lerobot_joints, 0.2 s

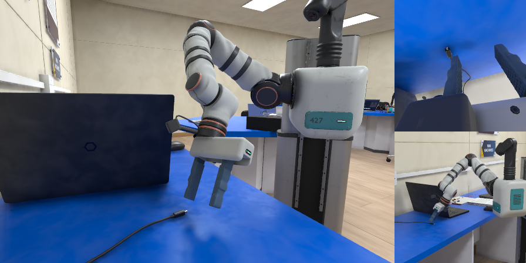R joints -24 133 117 -102 31 86, 432 -290 47, 51 -13 -85, 43 90 12, 55. Torso joints 612. Camera 816 -149 237, -93 -32 -16, -33 95 1
{"j1.pos": -23.9, "j2.pos": 133.3, "j3.pos": 117.3, "j4.pos": -102.1, "j5.pos": 31.1, "j6.pos": 85.6, "grip.pos": 57, "t1.pos": 611.8}

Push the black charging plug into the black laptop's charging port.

{"j1.pos": -24.2, "j2.pos": 132.9, "j3.pos": 117.4, "j4.pos": -104.5, "j5.pos": 30.0, "j6.pos": 88.7, "grip.pos": 57, "t1.pos": 611.8}
